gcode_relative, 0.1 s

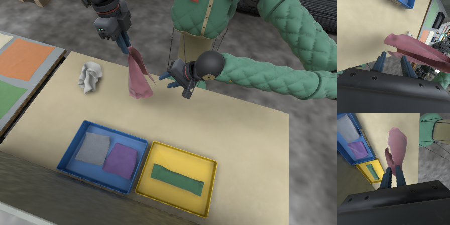R 639 -170 448, 0 17 -99, -100 1 0, 13. L 639 -23 319, 0 -67 -74, -6 -74 67, 41. Base. Camera 988 84 847, -39 -9 -92, -31 95 4

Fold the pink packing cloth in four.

T1 G91 G1 X0.0 Y0.0 Z0.0 A0.0 B0.0 C0.0 S6.6
T2 G91 G1 X-0.1 Y5.6 Z2.1 A-0.3 B-2.3 C-2.7 S45.2
